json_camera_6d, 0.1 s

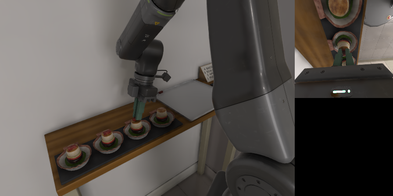R -35 61 632, -18 92 35, 54 39 -75, 9. Base. Camera 443, -6 -87 -49
{"arm": {"position": [-0.035, 0.061, 0.632], "rotation": [0.821, -0.055, 0.568, 0.542, 0.387, -0.746], "gripper": 0.009}, "base": [0.000, 0.000, 0.000]}

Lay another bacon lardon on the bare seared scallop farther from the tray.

{"arm": {"position": [-0.035, 0.063, 0.633], "rotation": [0.821, -0.055, 0.568, 0.542, 0.386, -0.747], "gripper": 0.019}, "base": [0.000, 0.000, 0.000]}
